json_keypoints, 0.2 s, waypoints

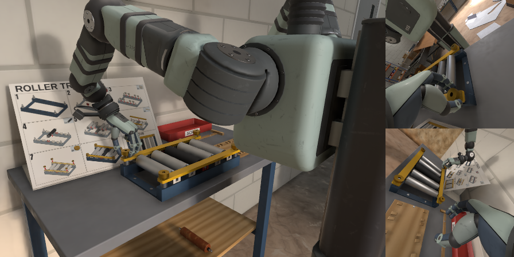R 423 -291 171, -1 0 -100, 51 86 0, 46, tips 12 10 104, 20 68 105, 5 69 105, -8 34 55. L 476 145 74, -2 1 -100, 85 53 -1, 24, tips 14 -21 104, 21 -57 105, 5 -58 105, -8 -36 47. Base. Camera -173 524 375, 67 -68 -29, -71 -71 2
{"right": {"points": [424.3, -291.6, 290.6, 406.2, -319.3, 170.7, 440.0, -262.7, 170.6], "thumb": [12.1, 10.0, 104.0], "index": [20.3, 68.3, 105.0], "middle": [5.4, 68.7, 105.2], "ring": [-8.1, 33.6, 55.0]}, "left": {"points": [478.4, 144.3, 194.0, 494.9, 157.0, 73.8, 457.3, 133.4, 74.3], "thumb": [13.9, -20.7, 103.9], "index": [20.9, -57.0, 105.2], "middle": [5.5, -58.4, 104.9], "ring": [-8.2, -36.0, 47.2]}, "base": [0.0, 0.0, 0.000]}

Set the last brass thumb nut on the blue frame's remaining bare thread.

{"right": {"points": [436.6, -255.7, 276.9, 431.0, -288.5, 156.9, 439.5, -222.7, 156.9], "thumb": [12.2, 9.7, 104.1], "index": [20.3, 68.5, 105.0], "middle": [5.3, 68.8, 105.2], "ring": [-8.2, 33.7, 54.4]}, "left": {"points": [476.9, 145.6, 194.4, 490.4, 172.9, 74.3, 460.3, 118.3, 74.7], "thumb": [12.8, -9.7, 103.9], "index": [19.9, -69.0, 105.2], "middle": [5.5, -68.4, 104.9], "ring": [-8.2, -35.0, 51.2]}, "base": [-0.1, 0.1, 0.000]}
